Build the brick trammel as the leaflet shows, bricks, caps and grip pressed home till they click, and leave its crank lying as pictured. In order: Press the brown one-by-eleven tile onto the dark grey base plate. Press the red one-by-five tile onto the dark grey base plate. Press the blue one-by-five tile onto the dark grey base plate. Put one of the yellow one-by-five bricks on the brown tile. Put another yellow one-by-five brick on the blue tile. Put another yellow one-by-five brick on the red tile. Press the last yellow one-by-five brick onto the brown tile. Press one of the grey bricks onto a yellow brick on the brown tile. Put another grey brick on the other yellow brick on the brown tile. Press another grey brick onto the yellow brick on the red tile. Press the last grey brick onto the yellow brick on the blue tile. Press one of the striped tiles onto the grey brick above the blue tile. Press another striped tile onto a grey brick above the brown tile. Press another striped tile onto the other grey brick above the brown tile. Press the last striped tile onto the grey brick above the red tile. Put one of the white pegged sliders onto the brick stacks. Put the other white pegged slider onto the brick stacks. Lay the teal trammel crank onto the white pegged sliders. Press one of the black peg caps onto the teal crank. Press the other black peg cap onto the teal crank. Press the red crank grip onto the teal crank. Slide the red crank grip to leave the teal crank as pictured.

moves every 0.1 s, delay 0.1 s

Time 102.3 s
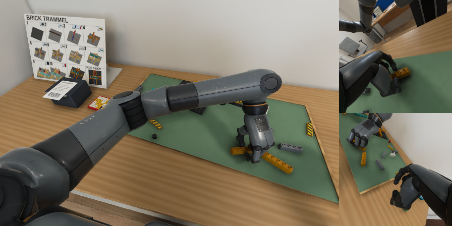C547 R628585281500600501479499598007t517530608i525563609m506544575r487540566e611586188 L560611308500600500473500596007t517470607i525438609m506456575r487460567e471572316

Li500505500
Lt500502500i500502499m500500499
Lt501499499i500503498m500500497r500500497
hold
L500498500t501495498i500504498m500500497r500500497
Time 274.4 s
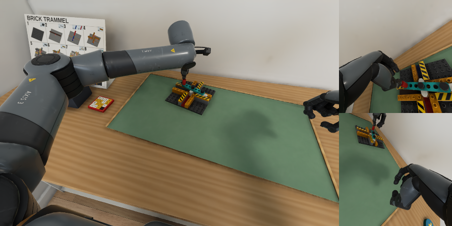C547 R606584317500600501480499598008t517529608i525563609m506544575r487540566e615518206 L515593394500600501485501401020t517471624i525434625m506434625r487460566e432550322

Le498503499
Lt500503501
hold
Lt501503501
hold
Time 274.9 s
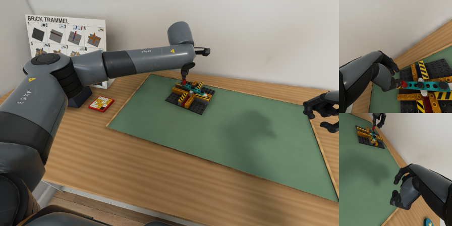C547 R606584317500600501480499598008t517529608i525563609m506544575r487540566e615518207 L515593395501600501484501401020t517471623i525434625m506434624r487460566e432550323

L498516501t501505501i500499500m500499500
L499508500
L500499499t500506501
L501496494
L501496488t500505501
L501497486t500499500
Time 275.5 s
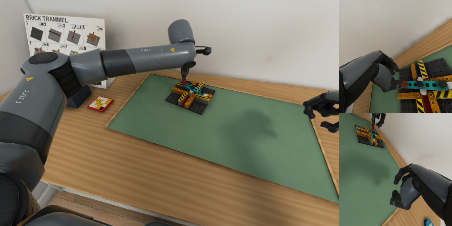C547 R606585317500600500480500598008t517529608i525563609m506544575r487540566e615518205 L515592392500600500485500401026t517476624i525433625m506433624r487460566e431549321

L501500488
L501506494
L500509499t500498500
L500508500
L500505500
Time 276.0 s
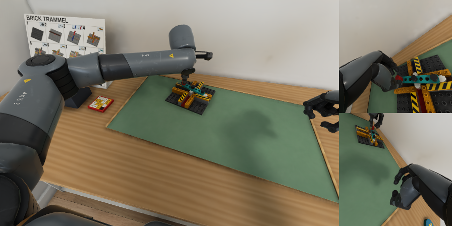C547 R606584317500600501480499598008t517529608i525563609m506544575r487540566e615518206 L515595388500600501485501401024t517474624i525433625m506433624r487460566e429550321

hold
L500501500
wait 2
Lt500496500i500504500m500502501
Lt500494500i499506500m500504501
Li499506500m500505500
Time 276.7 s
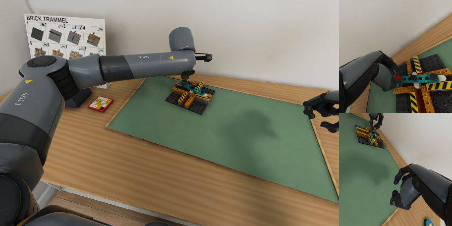C547 R606584317500600501480499598008t517529608i525563609m506544575r487540566e615518206 L515596388500600501485501401023t517473624i525434625m506433624r487460566e429551321

Lt500494500i499507500m500506500
Lt500495500i499507500m500506500
Lt500495500i499507500m500506500
Lt500498499i500503499m500502499
Lt500493498i500503498m500502498r500500499
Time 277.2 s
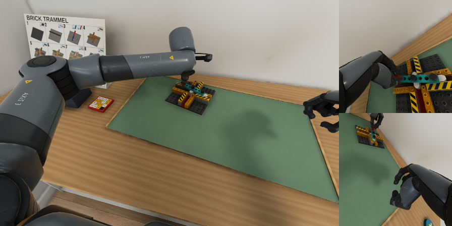C547 R606584317500600501480499598008t517529608i525563609m506544575r487540566e615518206 L515596388500600501485501401009t517467624i524443626m506441626r487460566e429551321

Lt500492497m500502498r500500497
L499500498t500491498i500504499m500503499
L498500496t501493498m500504499r500500497
L497500494r500500497
L496500493e493495499
